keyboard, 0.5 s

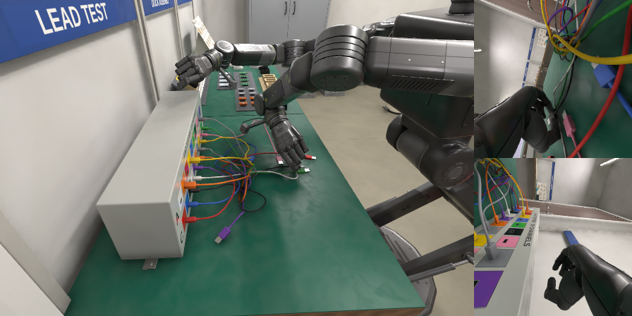R -184 237 716, -83 42 -37, 21 -38 -90, 6, tips 17 32 106, 18 62 108, 6 43 74, -10 40 66, -21 39 59. L 167 426 566, 53 79 -29, 13 26 96, 4, tips 18 -33 106, 19 -60 108, 7 -44 67, -10 -40 59, -21 -40 54. Base. Camera 431, -1 56 83, 100 2 0

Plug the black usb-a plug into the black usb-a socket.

R> x1 L> r8 x4 middle 0 -1 -3 ring 0 -1 -1 little -1 -2 -4
